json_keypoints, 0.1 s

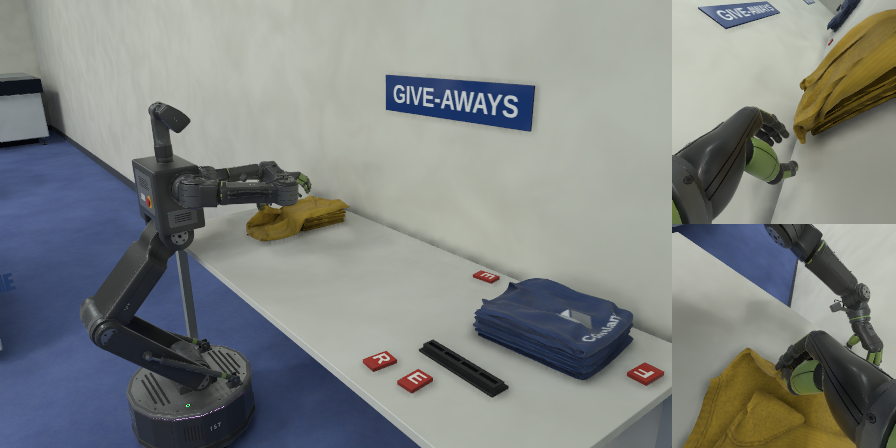R 421 45 100, 1 1 -100, 18 98 1, 0, tips 12 52 119, 21 56 126, 1 57 126, -13 49 122, -28 52 110. L 714 185 81, 48 -35 -80, -30 80 -53, 38, tips 15 -20 124, 21 -74 125, 4 -74 125, -13 -74 122, -28 -76 109. Base. Camera -568 -2020 828, 52 78 -34, 83 -56 -3
{"right": {"points": [419.7, 43.6, 220.1, 419.2, 34.7, 100.0, 422.8, 54.4, 100.2], "thumb": [12.1, 51.8, 118.8], "index": [21.3, 55.7, 125.5], "middle": [1.4, 57.2, 125.7], "ring": [-12.7, 49.3, 122.0], "little": [-27.8, 51.9, 109.6]}, "left": {"points": [656.6, 226.7, 177.7, 705.8, 207.8, 66.0, 723.2, 161.4, 96.7], "thumb": [14.7, -20.3, 124.4], "index": [20.8, -73.7, 125.5], "middle": [3.5, -73.6, 125.4], "ring": [-12.9, -74.3, 121.8], "little": [-27.6, -76.1, 109.4]}, "base": [0.0, 0.0, 0.000]}

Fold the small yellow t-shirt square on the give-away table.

{"right": {"points": [419.5, 43.4, 220.2, 419.1, 34.7, 100.1, 422.7, 54.4, 100.3], "thumb": [21.0, 80.0, 99.6], "index": [19.3, 30.0, 112.5], "middle": [4.4, 42.6, 118.5], "ring": [-12.7, 50.0, 121.9]}, "left": {"points": [654.5, 235.6, 162.2, 706.6, 209.8, 53.2, 723.0, 164.6, 87.7], "thumb": [14.8, -20.0, 124.4], "index": [20.8, -74.0, 125.5], "little": [-27.5, -76.3, 109.4]}, "base": [-0.2, 0.1, 0.000]}
